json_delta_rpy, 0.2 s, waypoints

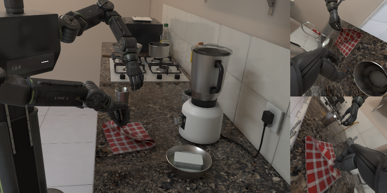R 471 122 87, 22 21 -95, -17 97 17, 0, tips 12 34 105, 18 44 106, 4 40 105, -11 38 102, -23 40 91. L 335 361 130, 9 10 -99, -77 64 0, 30, tips 13 -18 104, 18 -60 105, 4 -61 105, -10 -61 102, -24 -63 92. Camera 1042 -517 569, -54 74 -40, 80 60 5

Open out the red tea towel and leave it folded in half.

{"right": {"thumb": {"thumb_x": 5.3, "thumb_y": 36.8, "thumb_z": -22.2}, "index": {"index_x": -2.2, "index_y": -22.5, "index_z": -11.5}, "middle": {"middle_x": 0.8, "middle_y": -10.0, "middle_z": -6.0}, "ring": {"ring_x": 0.0, "ring_y": -0.1, "ring_z": 0.0}, "little": {"little_x": -0.3, "little_y": 0.7, "little_z": -0.1}}, "left": {"position": {"x": 0.0, "y": 0.0, "z": 0.1}, "grip": 0.38, "thumb": {"thumb_x": 0.3, "thumb_y": -0.2, "thumb_z": -0.2}, "index": {"index_x": 0.0, "index_y": 0.1, "index_z": 0.0}, "middle": {"middle_x": 0.0, "middle_y": -0.1, "middle_z": 0.0}, "ring": {"ring_x": 0.0, "ring_y": 0.1, "ring_z": 0.0}, "little": {"little_x": 0.2, "little_y": -0.3, "little_z": 0.0}}}
